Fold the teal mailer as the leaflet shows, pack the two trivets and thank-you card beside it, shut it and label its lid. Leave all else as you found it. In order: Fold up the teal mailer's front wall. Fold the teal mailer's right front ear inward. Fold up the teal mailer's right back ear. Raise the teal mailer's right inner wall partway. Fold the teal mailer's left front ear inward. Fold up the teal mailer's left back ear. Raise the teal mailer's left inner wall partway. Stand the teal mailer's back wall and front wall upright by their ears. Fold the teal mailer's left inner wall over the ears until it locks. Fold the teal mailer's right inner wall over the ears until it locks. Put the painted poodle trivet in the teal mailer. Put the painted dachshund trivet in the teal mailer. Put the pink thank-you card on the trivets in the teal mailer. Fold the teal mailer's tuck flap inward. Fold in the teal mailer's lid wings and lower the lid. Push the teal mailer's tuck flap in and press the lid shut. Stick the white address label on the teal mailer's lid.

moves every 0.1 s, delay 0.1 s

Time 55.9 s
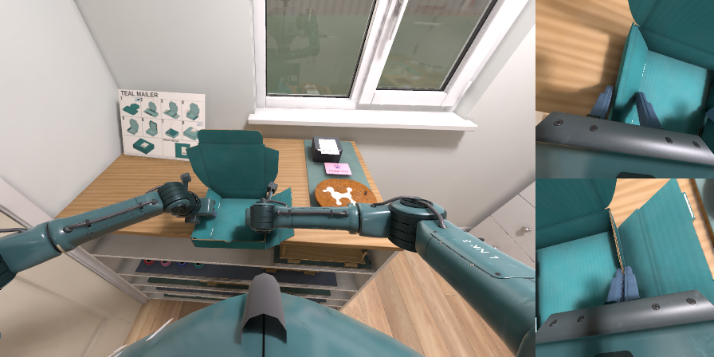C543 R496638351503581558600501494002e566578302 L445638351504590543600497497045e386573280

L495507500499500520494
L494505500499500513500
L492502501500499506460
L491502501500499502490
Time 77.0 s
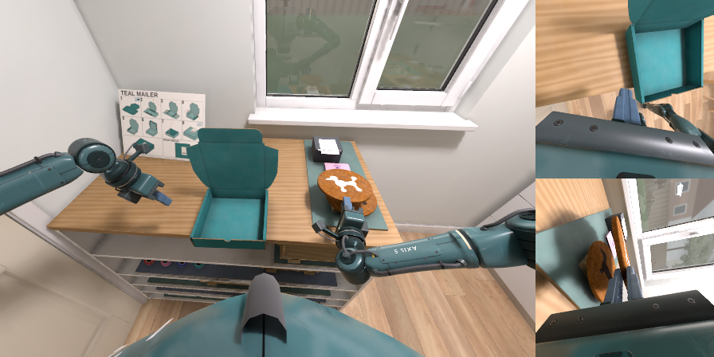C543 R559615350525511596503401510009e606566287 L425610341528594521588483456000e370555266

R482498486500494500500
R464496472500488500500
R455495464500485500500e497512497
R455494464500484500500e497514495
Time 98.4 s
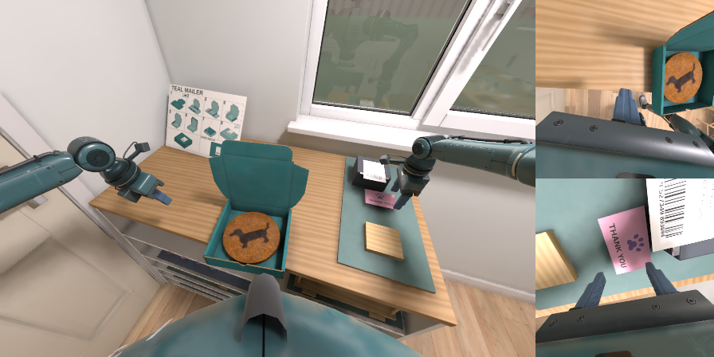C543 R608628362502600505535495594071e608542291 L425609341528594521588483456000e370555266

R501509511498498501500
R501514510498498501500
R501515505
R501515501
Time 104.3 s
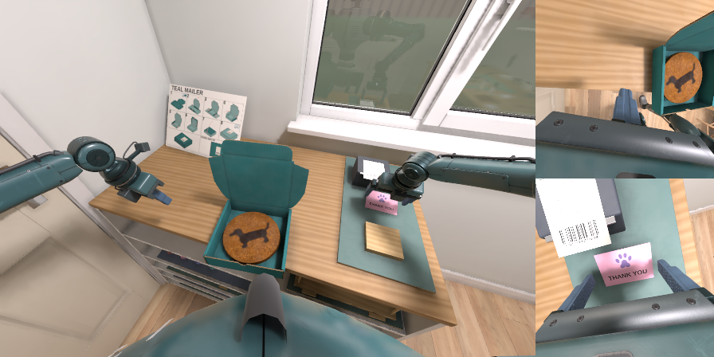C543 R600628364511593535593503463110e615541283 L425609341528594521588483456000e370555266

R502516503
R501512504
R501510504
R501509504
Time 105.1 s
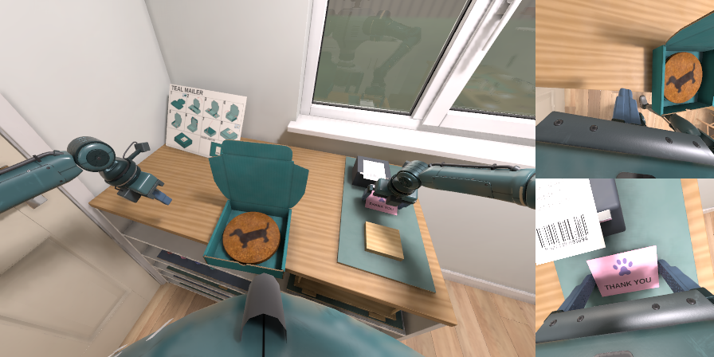C543 R601636367510593536593504464110e613546285 L425609341528594521588483456000e370555266

hold
hold
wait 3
R500497499
R500492497e503492497
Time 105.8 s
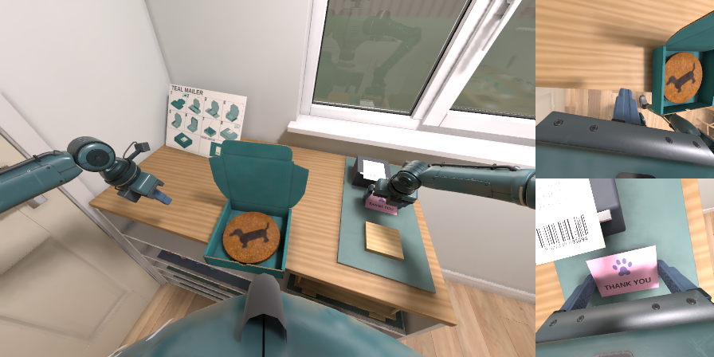C543 R601636367510593536593504464105e613546285 L425609341528594521588483456000e370555266

R499485494
R497480492
R498482493
hold
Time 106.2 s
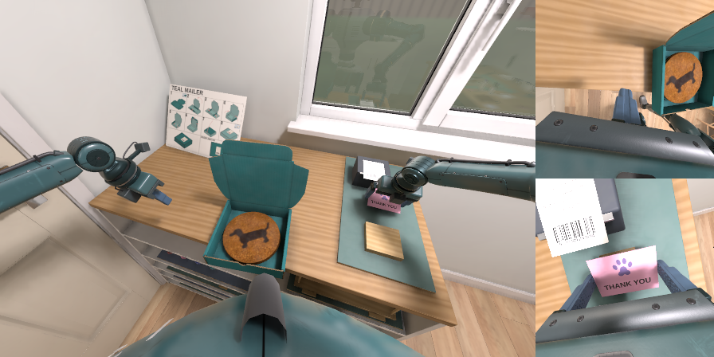C543 R601630364510593536593504464105e615542283 L425609341528594521588483456000e370555266

hold
hold
hold
hold
R482494486499500500500
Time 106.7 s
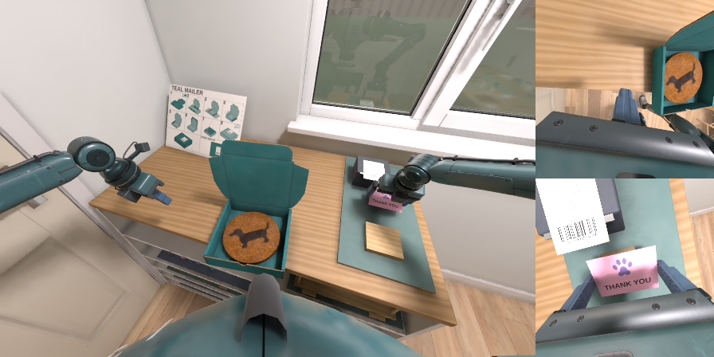C543 R601629364510593536593504464105e616541282 L425609341528594521588483456000e370555266

R464489473497499500500
R455486467497498500500e504489494 Le500500500
R455487466497498501500e501490498
R456488466496499501500
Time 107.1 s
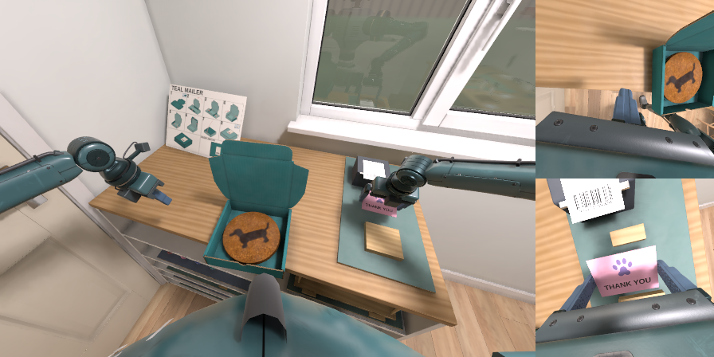C543 R588625355510594534594503466105e618538280 L425609341528594521588483456000e370555267

R456487466496499501500
R455486467496498501500
R455487467496498501500
R456489469496498501500e489493514
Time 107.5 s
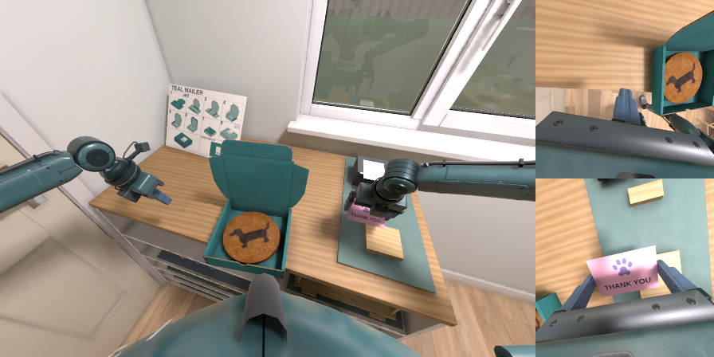C543 R570619341508595529595502468105e617536280 L425609341528594521588483456000e370555266

R454490472496498501500e483493520
R452493479496498500500e476495527
R450498486495498500500e468499532
R448503494494498501500e463500534
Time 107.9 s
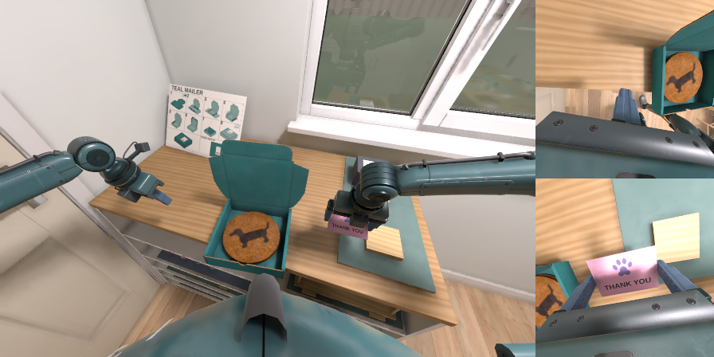C543 R550615329506597524595501470105e610533288 L425609341528594521588483456000e370555267

R446506500494497502500e458504533
R444506504494497502500e454506531
R444508504494497501500
R444507505494497501500
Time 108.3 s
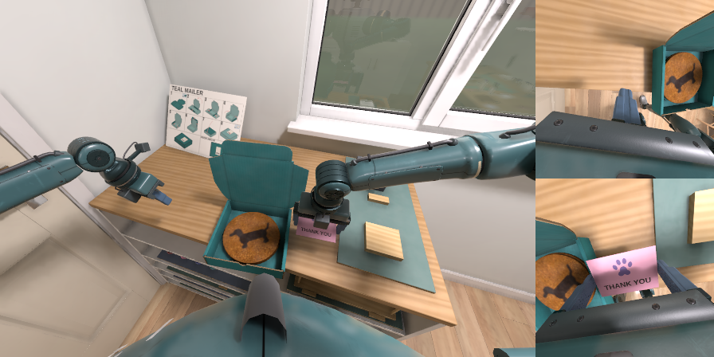C543 R528617328504599516596500474105e593535302 L425609341528594521588483456000e370555266

R444508505495497501500
R444507505495497501500e449511515
R444507504494497502500e449511511
R444507505494497502500
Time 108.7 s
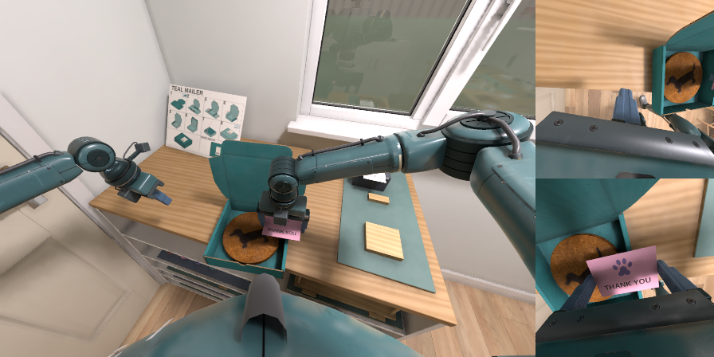C543 R504620330502600507597499478105e571540311 L425609341528594521588483456000e370555266

R449510504495497501500
R467522503497498501500
R488534501
R500533500
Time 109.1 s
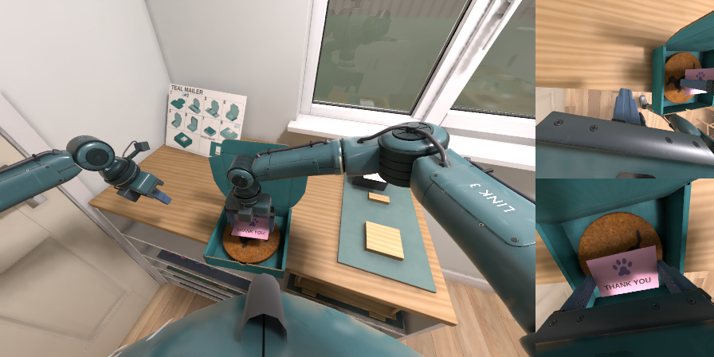C543 R484625332501600499598499481105e553547313 L425609341528594521588483456000e370554266

R501522500501500500505e496510498
R500511500e498502499
R501502500
R501495500
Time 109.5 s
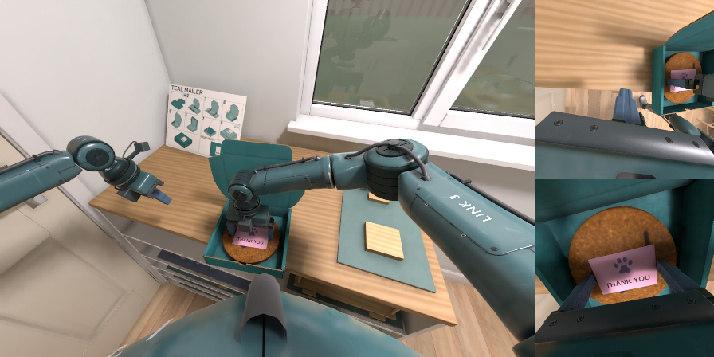C543 R483635332500600500598500481109e550552312 L425609341528594521588483456000e370554267

R501485500
R500469501
R500460500
R500472501
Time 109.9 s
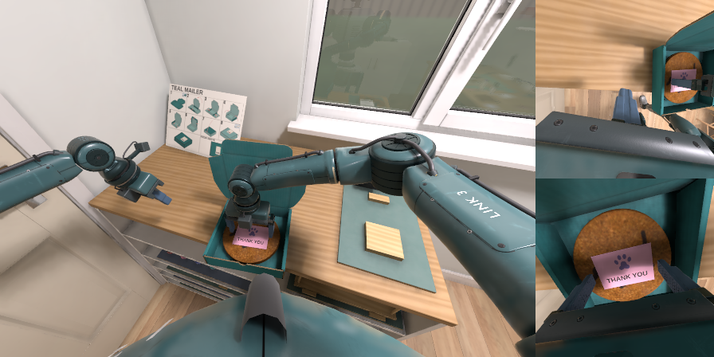C543 R484628332500600500598500481110e552549312 L425609341528594520588483456000e370554266

R501490500
hold
hold
hold
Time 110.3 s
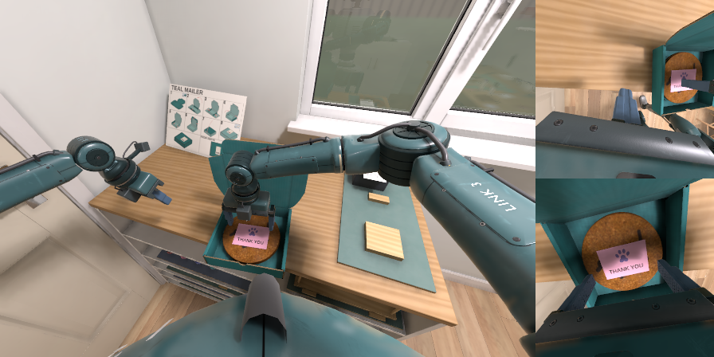C543 R484621332500600500598500481110e553545313 L425609341528594521588483456000e370554266

B499502497
B498507488
B496514475
B494522463
B492528453
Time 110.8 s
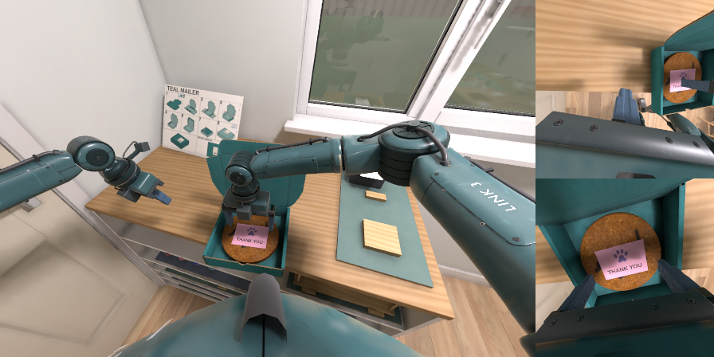C543 R484621332500600500598500481110e553545313 L425609341528594521588483456000e370554266

B491533446
B490535442
B490534442
B491532445
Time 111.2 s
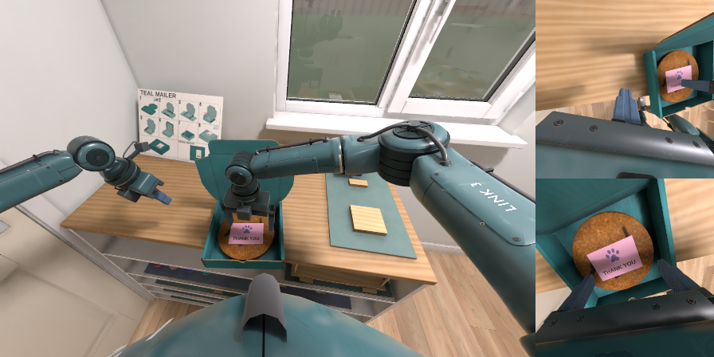C543 R484621332500600500598500481110e553545313 L425609341528594520588483456000e370554267

B493528452
B494523461
B495515474
B497507487
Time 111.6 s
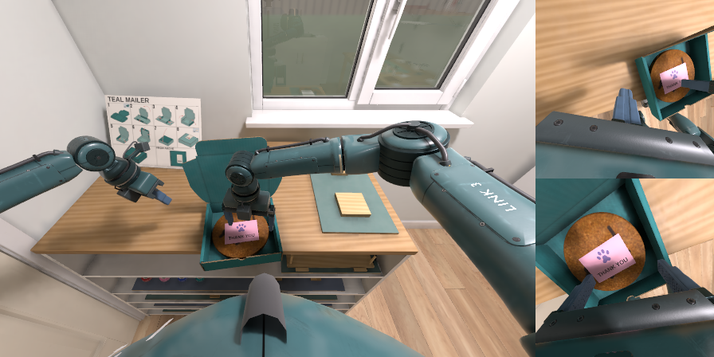C543 R484621332500600500598499481110e553545313 L425609341528594520588483456000e371554266

hold
hold
hold
hold
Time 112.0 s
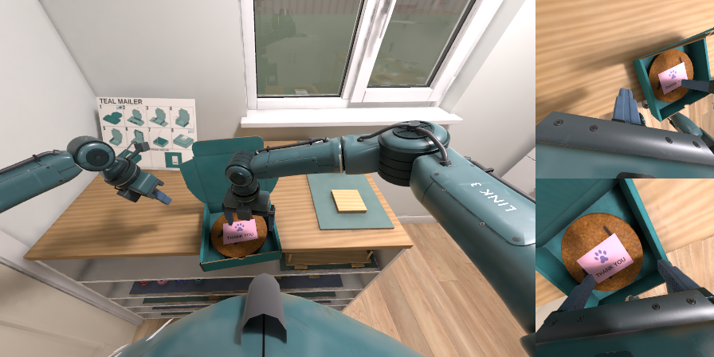C543 R484621332500600500598500481110e553545313 L425609341528594521588483456000e370554266

R503489503501493501460 L502493500495494497540
R507479506502485502460 L505486500491488494500
R510474509502481503460 L507482500489486493500
R510475508502481503460 L508482500488486493500
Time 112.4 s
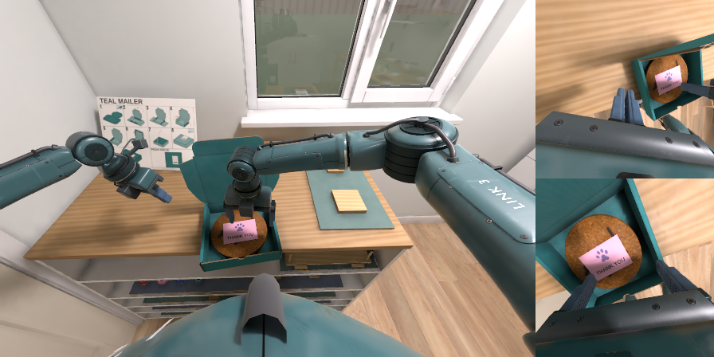C543 R485617333499600502600501492100e556542313 L426606341530594517591477465008e371554268

R509474508502482503460 L507482500488486493500
R508475507502482502460 L506482500488486493500
R508474508502482502467 L507483500488486493500
R509475508502482502500 L507482500488485493500
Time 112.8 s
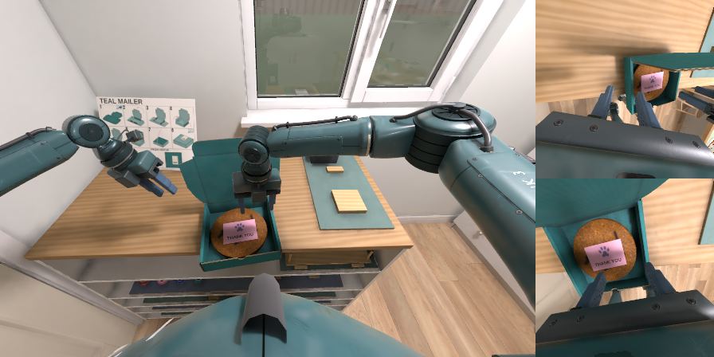C543 R489606336494600504598505519064e563537313 L429598341537593508593464489040e373553271

R509474508502482503500e515487497 L507482500489485493500
R508475507502481503500e513487497 L507482500489486493500
R508474507502481503500 L507482501489486493500
R509475507502482503500 L507482501488486493500
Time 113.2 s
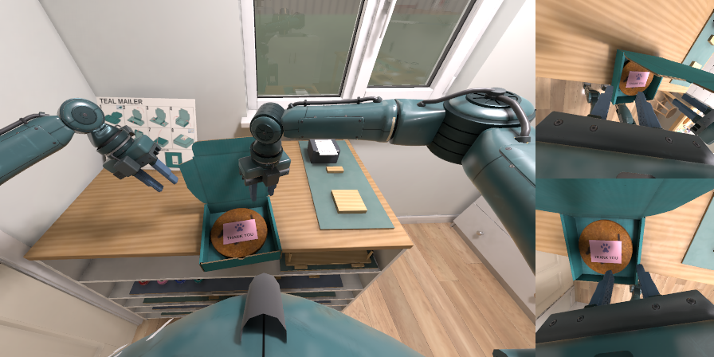C543 R493595339489599506589507545040e569532311 L432591341545589502588456516040e374553274

R509475508502482502500 L507482501488486493500
R508474508502482502500 L507481501488486493500
R508474507502482503500 L507482501489485493500
R509475507503481503500 L507482501489485493500
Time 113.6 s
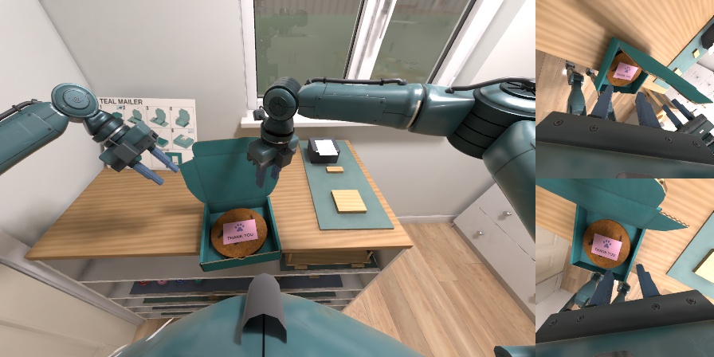C543 R496585342483598506574508567040e574529310 L435583342553584497578452541040e375552276

R509477508503481503500 L507481501489486493500
R508481510502482502500 L506481502488486493500
R508487513502482502500 L506482502488486493500
R508493515502481503500 L507482502489486493500
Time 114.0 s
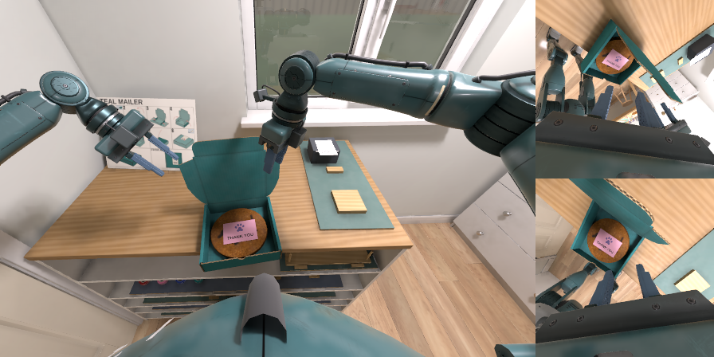C543 R500575346478597505553508584040e578528308 L437576342562578496561454564040e376550277

R508498517502481503500e501503500 L507482502489486493500
R508502519502481503500 L507481502488485493500
R508504519503482503500 L506481502488485493500e498493499
R508505519503482503500 L506481502489486493500
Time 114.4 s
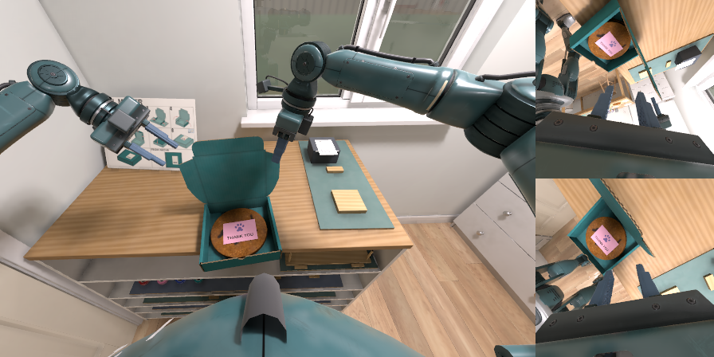C543 R504573353473596502528506596040e579529308 L440568343570571498542462582040e376549278

R509504519503481502500 L506482503489486493500
R508503519502481502500 L506483504489486493500
R508504519502481503500 L506487507488486493500
R508504518502483503500 L506493510488486493500
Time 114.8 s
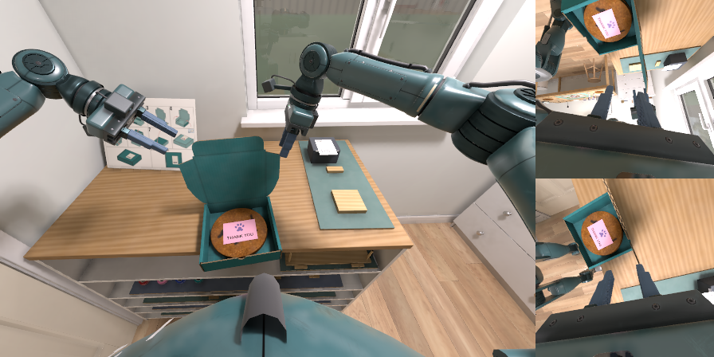C543 R507575361470595498501503600040e577532309 L443560345577564502520473594040e375547277

R506502512502489502500 L507500516489485493500
L506506520489485493500
L505509522489486493500
L505510521489487493500
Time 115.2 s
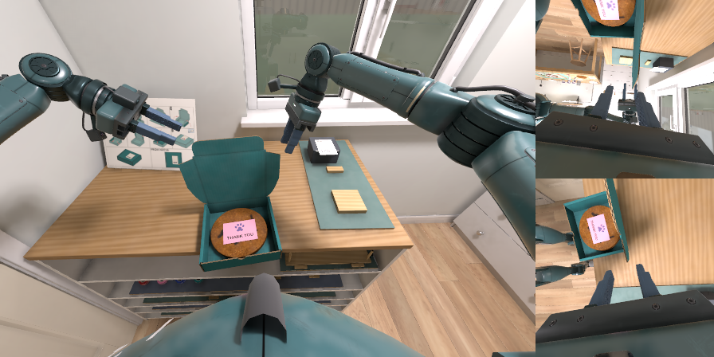C543 R510576366467594495485500599040e574534310 L446559351582557509497489599040e376548278

L503507514493491495500
hold
hold
hold
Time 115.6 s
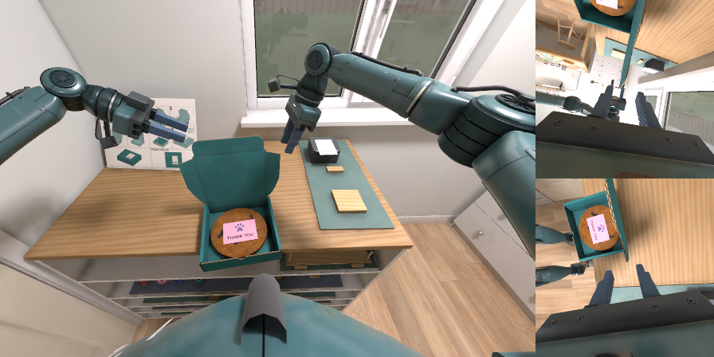C543 R510576366467594495485500599040e574534310 L447562356584553514484500599040e377550280

hold
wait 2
L501499500
hold
L500499500
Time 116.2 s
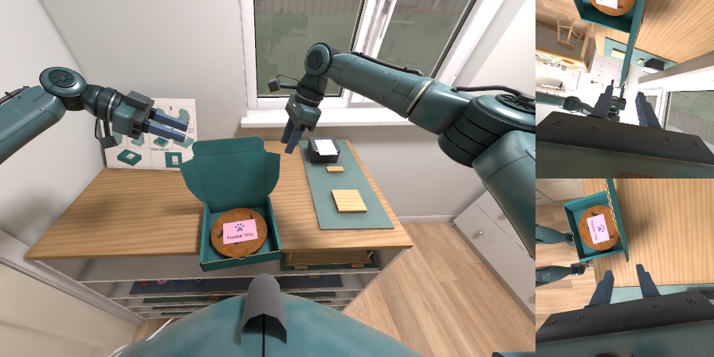C543 R510576366467594495485500599040e574534310 L447562356584553514484500599040e377550280

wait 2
R488513502499499506500 L506515499
R476526504497499512490 L512529499500500501490
R473534502497499515500 L519533501
R478530499498500514500e499525500 L520525504
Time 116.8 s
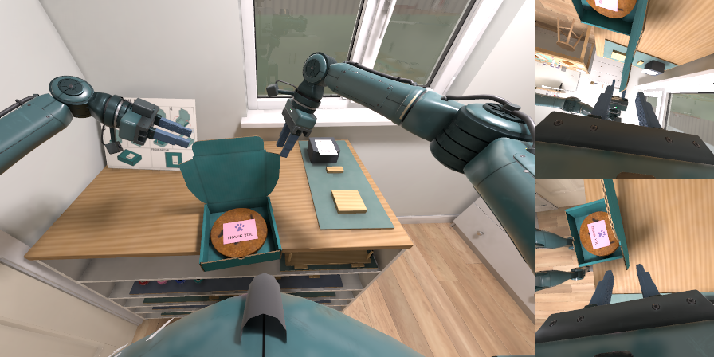C543 R505581367460591493484500599039e572539311 L449567356584553514484500599039e378552280

R488519498499500509500e502513499 L514514502
Re500505500 L505505500
L500501500
R500499500500500500470 L499499500500500500470
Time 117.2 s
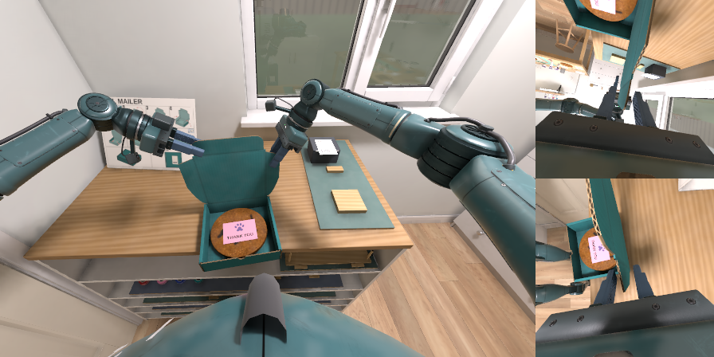C543 R499589367448585491484500599030e572546311 L455574357583554514484500599030e379555281

L500500500
R500500500
hold
hold
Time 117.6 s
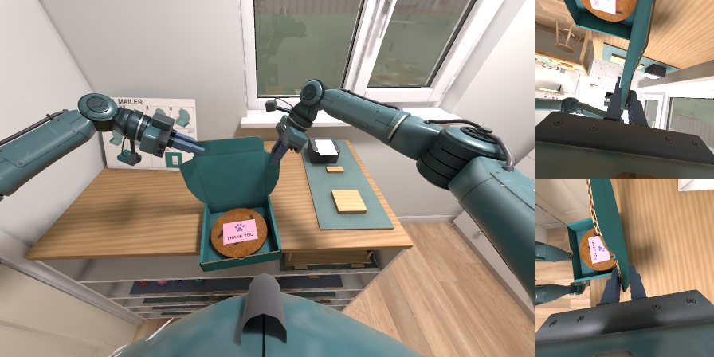C543 R499589367448585491484500599012e572546311 L455574357583554514484500599008e379555281

hold
L500500500501501500500
L501500498507501501500
L501500497515500502500
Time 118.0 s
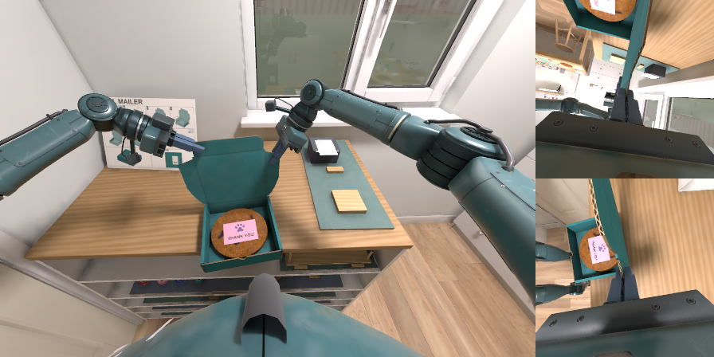C543 R499589366448585491484500599002e572546311 L455574357583554514484499599002e379555281

L501500496519500503500
L500501496520501503500e489499484
L500501496520501503500
L500501496520501503500
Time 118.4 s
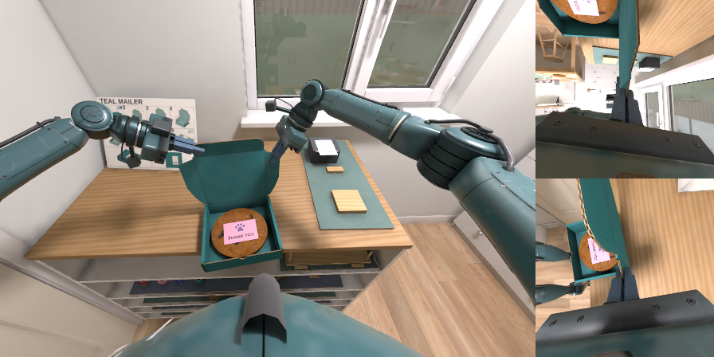C543 R499589367448585492484499599002e572546311 L455575356581552527484475596002e375555276

L500502496520500503500
L500502497520501503500
L500502497520501503500
L500502497520501503500
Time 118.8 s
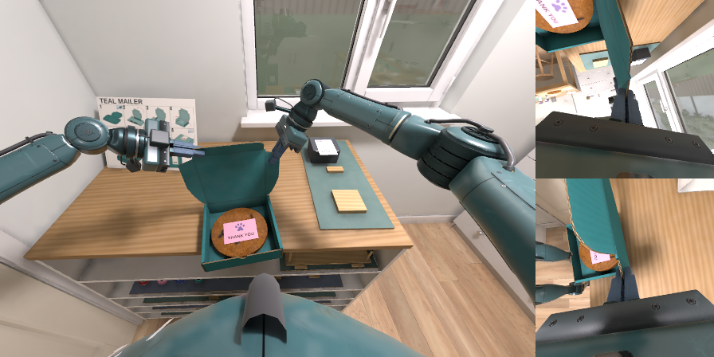C543 R499589367448585492484499599002e572546311 L455575354579546541486448585002e372556269

L500503497520500503500
L500503497519500503500
L499503497519501503500
L499504498519501503500
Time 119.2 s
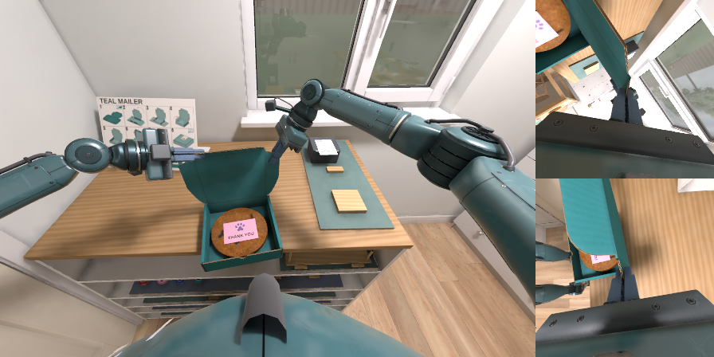C543 R499589367448585492484499599002e572546311 L456576353577536553489426567002e370557263

L499504498520500503500
L499504498520500503500
L499505498519500503500
L499505499519500503500
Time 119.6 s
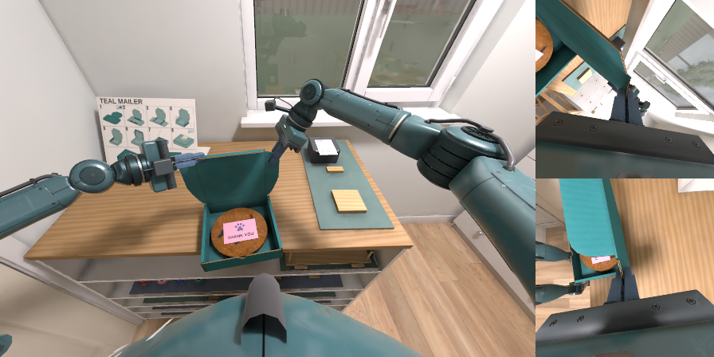C543 R499589366448585492484499599002e572546311 L456577352576523561493410543002e369561259

L499505499519500503500
L498505499519500503500
L498506499519500503500
L498506500518500503500e526546484
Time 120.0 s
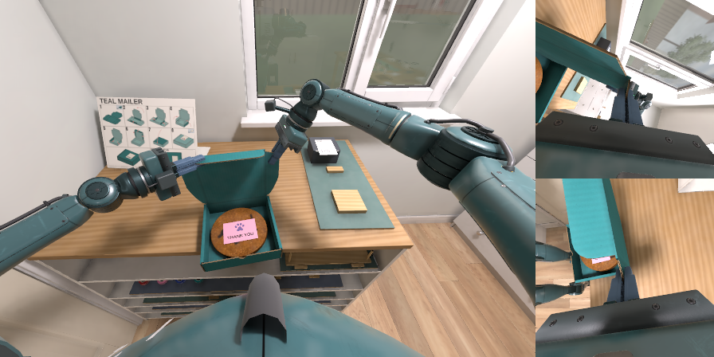C543 R499589366448585492484499599002e572546311 L456578352575509565498401515002e373575254

L498507500518500502500e531545485
L497507501519500502500
L497508501519499503500
L497508501518499502500
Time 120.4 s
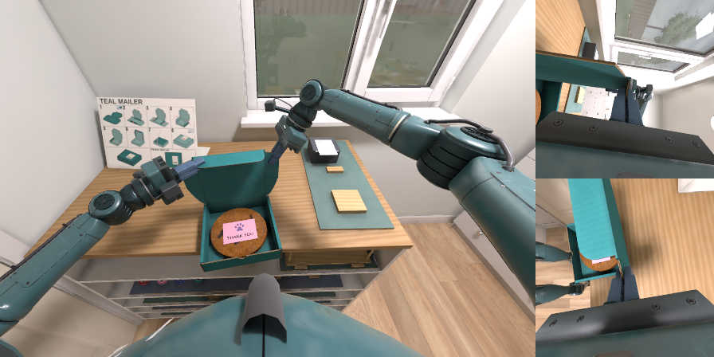C543 R499589366448585492484499599002e572546311 L456580352576493565502401487002e385593248

L497508501518499502500
L497508501518499502500
L497508502518499502500
L497508502518499502500
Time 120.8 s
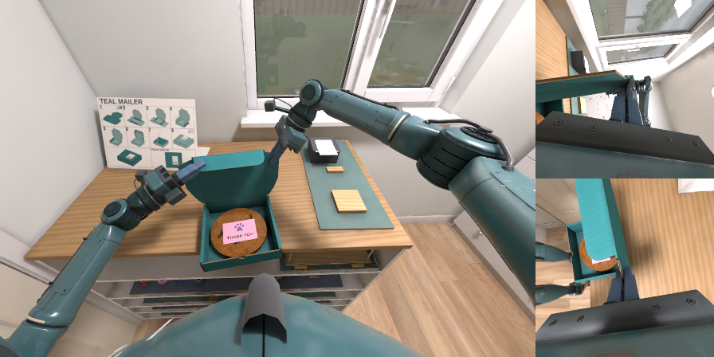C543 R499589366448585492484499599002e572546311 L456581352577479561507409460002e400605246

L497508502519499502500
L497508502517499502500e523509508
L497507502510499500500e513505505
hold
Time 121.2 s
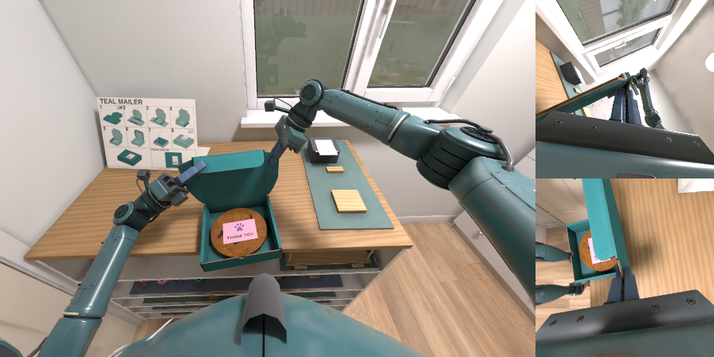C543 R499589366448585492484499599002e572546311 L456582353578467553511424436002e411610249

hold
hold
L496505498492500497514
L492504496486500496528
